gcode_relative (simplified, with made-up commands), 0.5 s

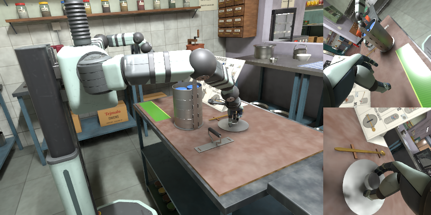R 639 -128 813, 0 1 -100, 86 51 0, 56, tips 13 5 104, 20 73 105, 5 73 105, -8 34 56. L 441 307 973, -1 -1 -100, -38 93 0, 39, tips 13 -4 105, 12 -75 105, 5 -37 62, -8 -34 55. Base. Camera 32 -829 1268, 32 87 -37, 92 -37 -9

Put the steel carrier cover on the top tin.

T1 G91 G1 X0.1 Y0.2 Z-0.3 A-0.3 B0.0 C0.0 S41.7
T1 M100 (thumb) -0.8 8.4 0.0
T1 M100 (index) 0.0 -8.0 0.0
T1 M100 (middle) 0.0 -7.9 0.0
T2 G91 G1 X0.0 Y0.0 Z0.0 A0.0 B0.0 C0.0 S39.5
